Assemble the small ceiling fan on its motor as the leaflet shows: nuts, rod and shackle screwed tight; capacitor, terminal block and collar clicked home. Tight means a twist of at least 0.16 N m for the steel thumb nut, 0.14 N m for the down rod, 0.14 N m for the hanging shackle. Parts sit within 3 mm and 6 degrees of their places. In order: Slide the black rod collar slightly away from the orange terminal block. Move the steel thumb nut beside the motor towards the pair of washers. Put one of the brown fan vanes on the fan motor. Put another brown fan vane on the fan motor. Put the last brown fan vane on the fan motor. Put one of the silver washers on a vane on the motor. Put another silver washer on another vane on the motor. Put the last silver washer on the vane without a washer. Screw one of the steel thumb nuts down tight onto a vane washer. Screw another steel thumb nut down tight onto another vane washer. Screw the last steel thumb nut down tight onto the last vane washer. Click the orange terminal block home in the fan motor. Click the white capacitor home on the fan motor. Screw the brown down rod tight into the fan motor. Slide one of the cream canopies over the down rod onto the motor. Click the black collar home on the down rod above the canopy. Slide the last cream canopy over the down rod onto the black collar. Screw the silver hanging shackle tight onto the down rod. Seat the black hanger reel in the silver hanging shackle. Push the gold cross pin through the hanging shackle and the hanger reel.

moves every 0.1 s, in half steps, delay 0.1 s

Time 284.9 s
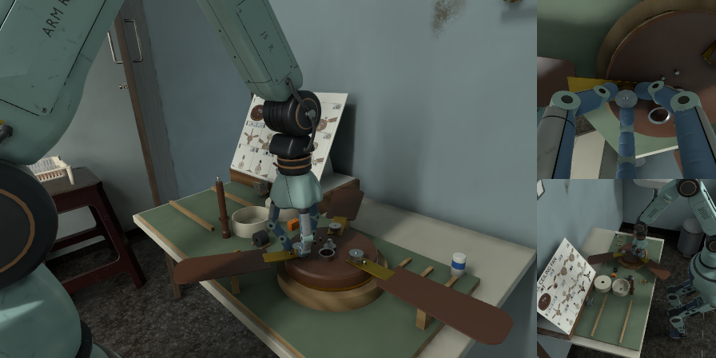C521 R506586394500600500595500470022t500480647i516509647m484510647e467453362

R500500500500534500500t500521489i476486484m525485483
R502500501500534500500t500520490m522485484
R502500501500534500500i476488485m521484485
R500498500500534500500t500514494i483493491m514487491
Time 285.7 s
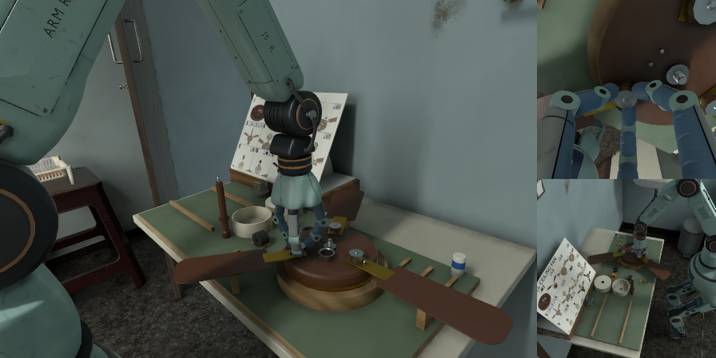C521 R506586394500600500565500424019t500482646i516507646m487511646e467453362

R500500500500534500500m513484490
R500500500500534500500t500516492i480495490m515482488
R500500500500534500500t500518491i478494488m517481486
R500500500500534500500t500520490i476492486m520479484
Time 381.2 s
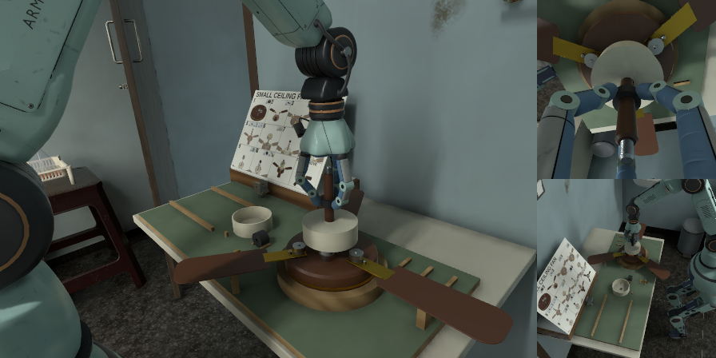C521 R521564397500600500600500497027t500480647i518511646m480512646e465449356

Rt500495500i504502500m496502500
Rt500491499i506504500m494504500
Rt500493499m496503500
Rt500498499i502501500m501500500
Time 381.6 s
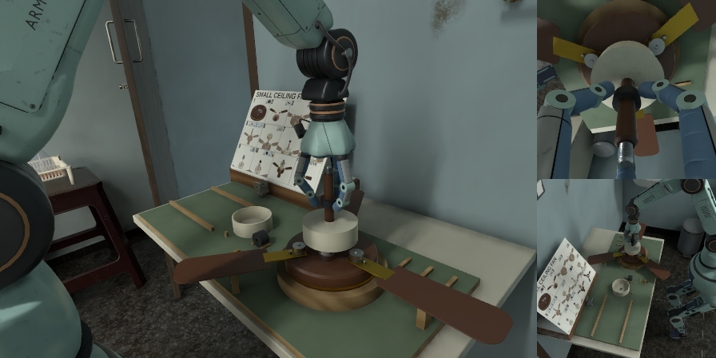C521 R521565397500600500600500497038t500473647i522513646m475514646e465450357

R500490500t500490500i510505500m492504500
R500476500503500500500t500478500i520511500m482510500
R500462500t500468500i529517500m472516500
R500450500500500500500t500473500i524514500m476514500
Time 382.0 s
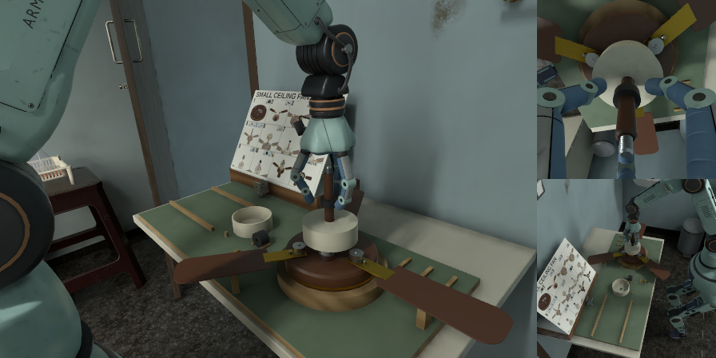C521 R521561397500600501600500497067t500457647i535520646m464520647e463448355

R500442500
R500434500t500494500
R493436505
R483440512
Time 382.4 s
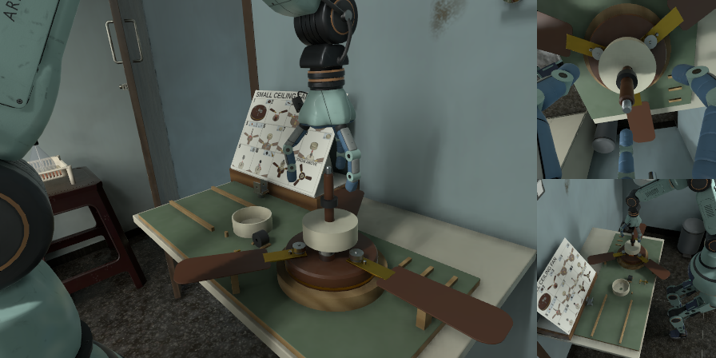C521 R520547398500600501600500497111t500436647i554532646m445531647e458445351

R467464522500498500500
R451496530
R441520535499498502500
R440528536499498502500
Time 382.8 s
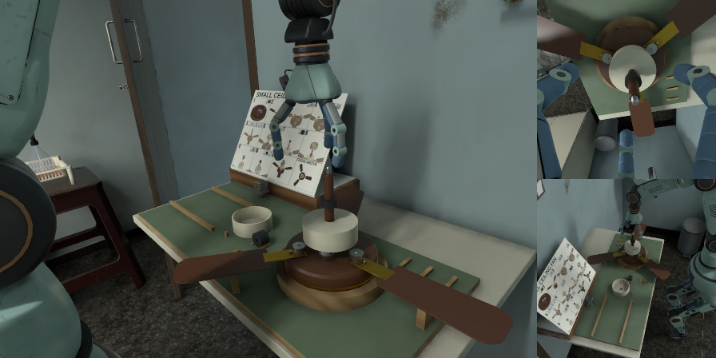C521 R510544403500600500600500498111t500436647i555532646m445532647e453443351

R440532536500496500500
R443534536
R446536539502496501500
R451538542
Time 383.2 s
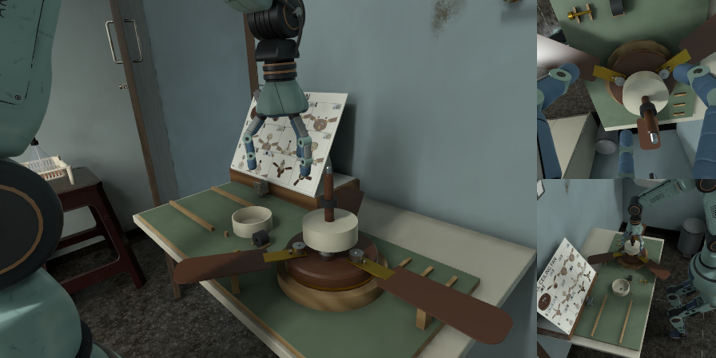C521 R499550410500600500600500500111t500436647i555532646m445532647e451443354

R455540546502496501500
R460540547
R465544549500496500500
R470546550
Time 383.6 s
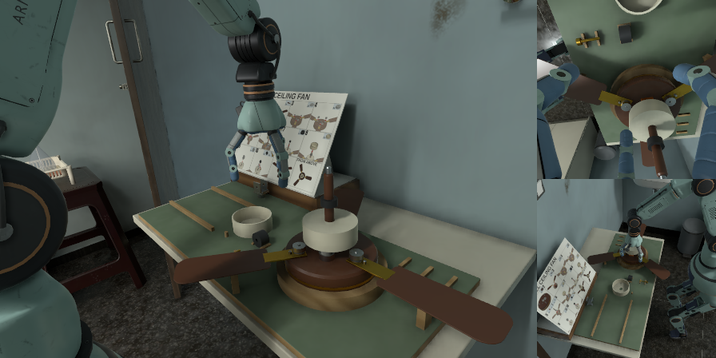C521 R489560422500600500600500503111t500436647i555532646m445532647e453447361

R476546552502496501500
R480546553
R482548555503498500500
R482550555501498498500
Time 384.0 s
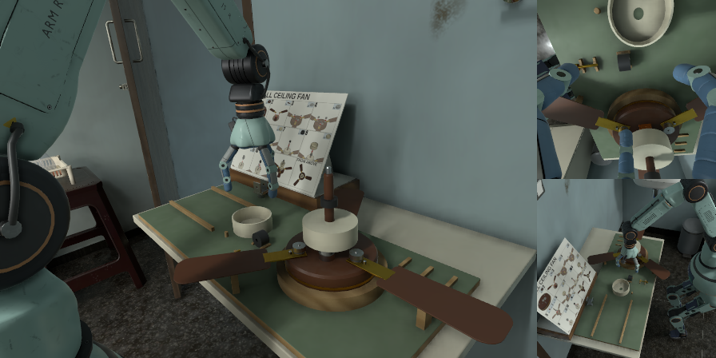C521 R485569432500600500600500505111t500436647i555532646m445532647e455454372

R483546553500496500500
R484542549
R486538543
R488534537503498500500
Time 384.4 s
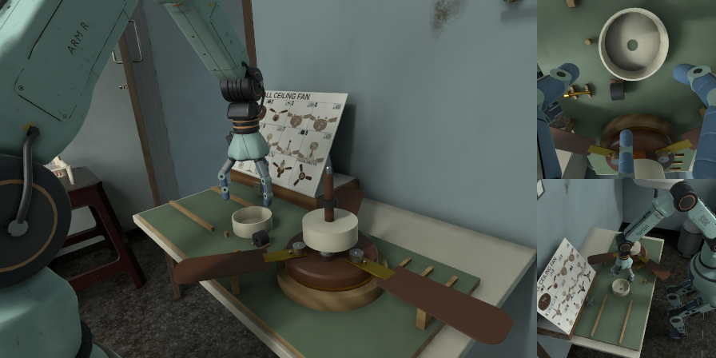C521 R481579443500600500600500507111t500436647i555532646m445532647e456462382

R491528531
R491522524
R495514516
hold
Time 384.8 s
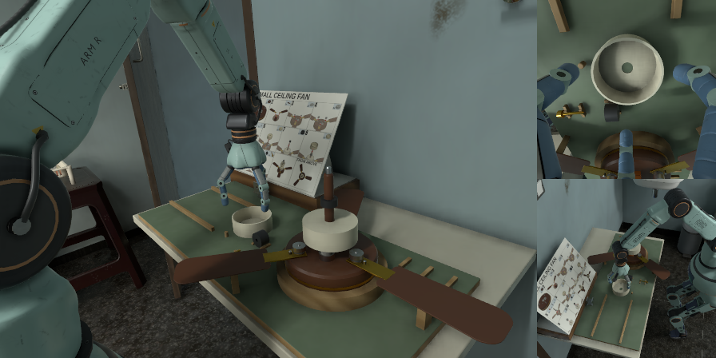C521 R479585449500600500600500508111t500436647i555532646m445532647e457466387

hold
R500502500
R499518502
R497536503
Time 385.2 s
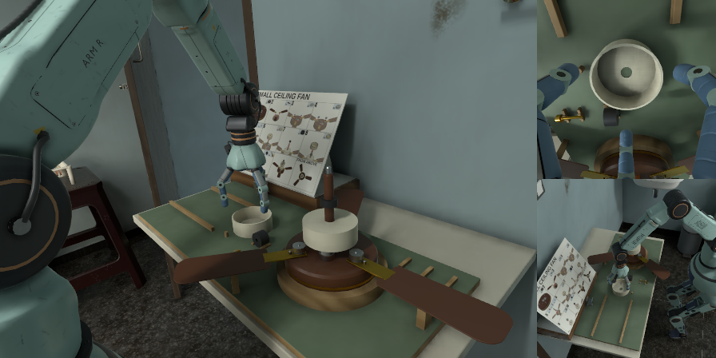C521 R479586450500600501600500508111t500436647i555532646m445532647e457467388

R499544502
R499540502
R500534500
R500526500
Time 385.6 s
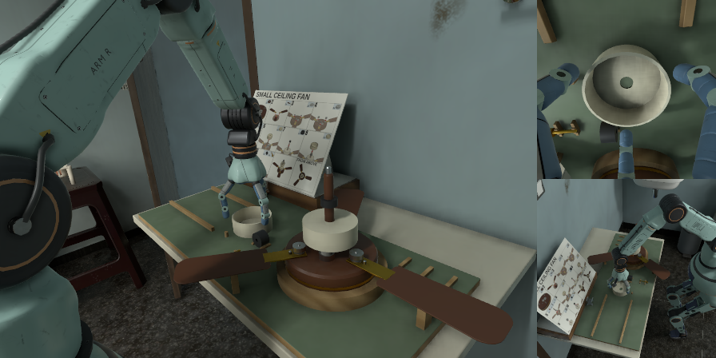C521 R478595450500600501600500508111t500436647i555532646m445532647e458472391

R501516498
R500506500
hold
hold
Rt500508500i494497500m505498500
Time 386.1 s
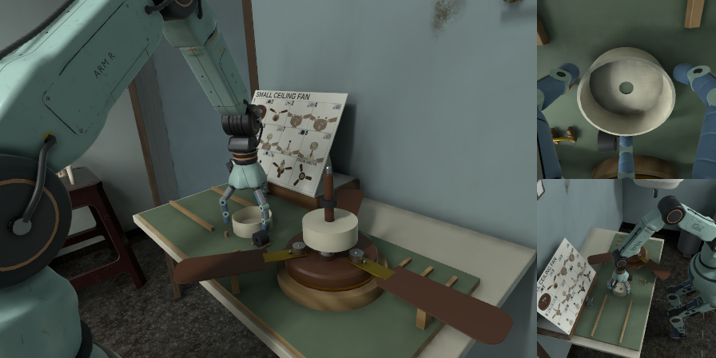C521 R478597450500600501600500508111t500436647i555532646m445532647e458473392

Rt500514500i489494500m510494500
Ri489494500m510494500
Rt500496500i499499500m500499500
Rt500498500i495496500m505497500
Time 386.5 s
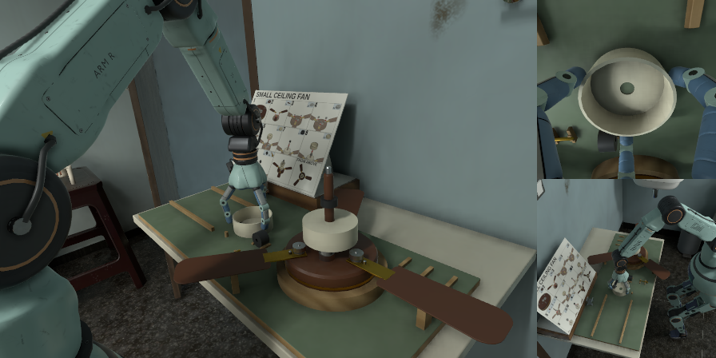C521 R478597450500600501600500508100t500443647i550529646m449530647e458473392

Rt500503500i491494500m510495500
Rt500508500i487493500m513493500
hold
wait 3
R503470497
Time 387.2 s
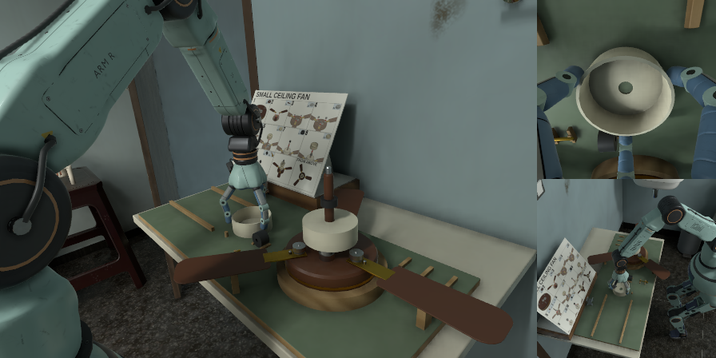C521 R478597450500600501600500508098t500441647i549527646m449528647e458473392

R506438492
R515412478
R525400466
R534392458
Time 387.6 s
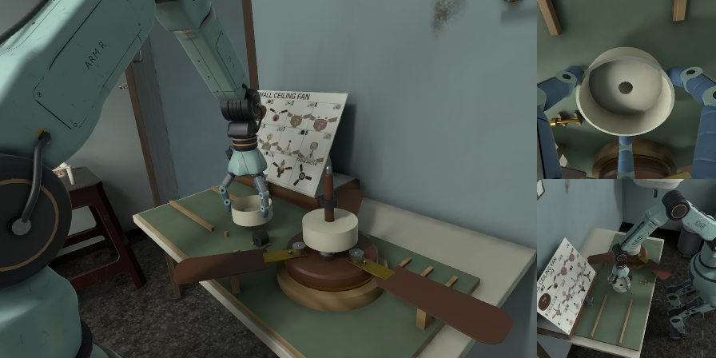C521 R481583447500600501600500508098t500441647i549527646m449528647e457462383

R538390453
R540390450
R540390450
R540388453
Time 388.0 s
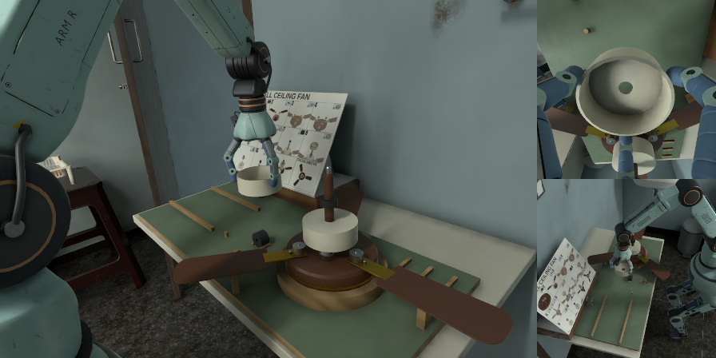C521 R489559437500600502600500508098t500441647i549527646m449528647e454451368

R543390450
R549404439
R558422428
R569454414
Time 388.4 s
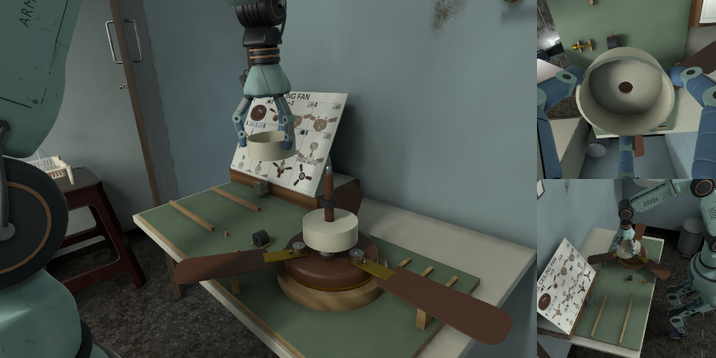C521 R499537425500600501600500508098t500441647i549527646m449528647e452444356

R574486408
R573510410
R567524417
R554524433
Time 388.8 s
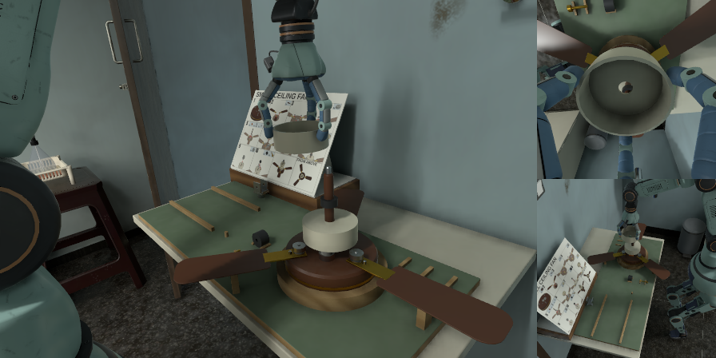C521 R516535404500600501600500508098t500441647i549527646m449528647e454443350

R540518450
R521510474
hold
hold
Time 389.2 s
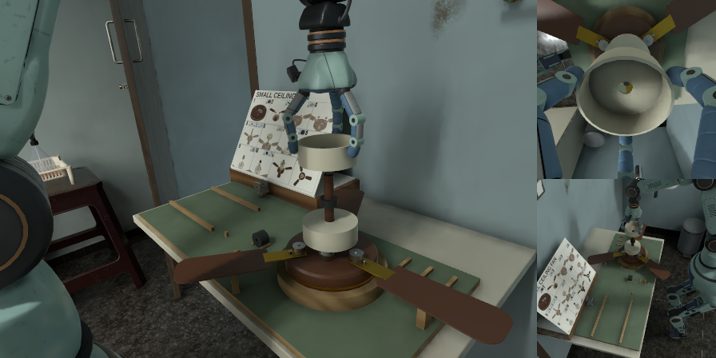C521 R521538397500600501600500508098t500441647i549527646m449528647e456443349

hold
R500510503
R500520503
R500520503
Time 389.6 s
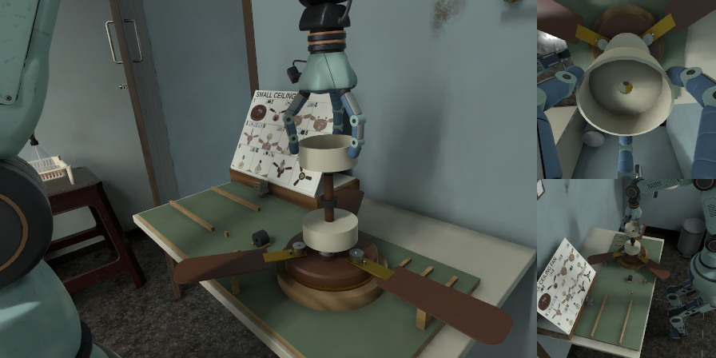C521 R521539397500600501600500508098t500441647i549527646m449528647e456444350

R500516500
R500514500
R500514500
R500512500
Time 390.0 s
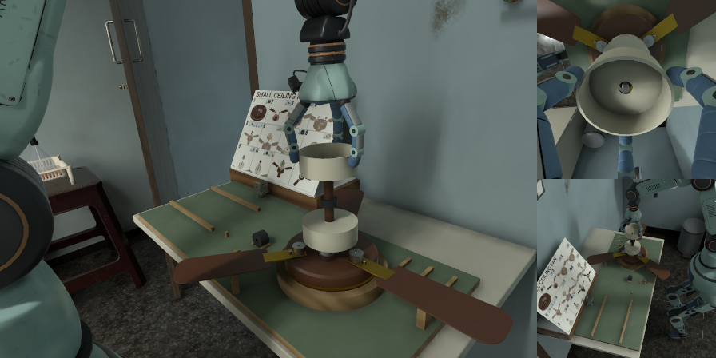C521 R521543397500600500600500508098t500441647i549527646m449528647e457444351

R500514500
R500520500i488496500m512495500
R500526500
R500532500
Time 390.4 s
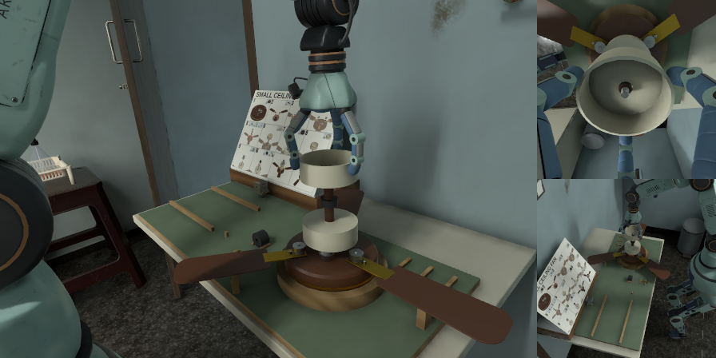C521 R521547397500600500600500508098t500442647i549527647m449528647e459445352

R500538500
R500536500
R500528500
R498516499
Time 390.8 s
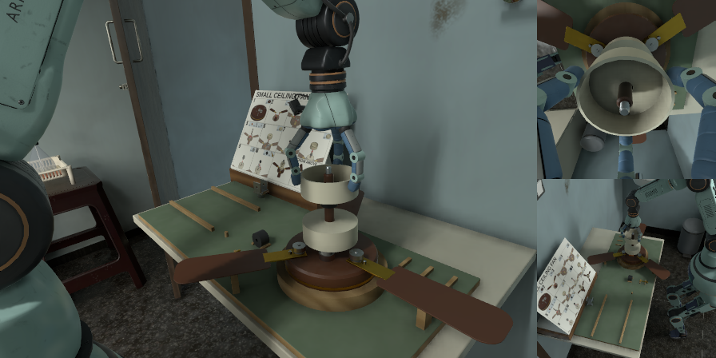C521 R521554397500600500600500508098t500442647i549527647m450528647e461447354

R500506500
R500502500
hold
Rt500505500i491496500m509496500
Rt500502500i497499500m503499500
Rt500499500i501501500m499501500
Rt500497500i503502500m497502500
Rt500495500i504502500m496502500
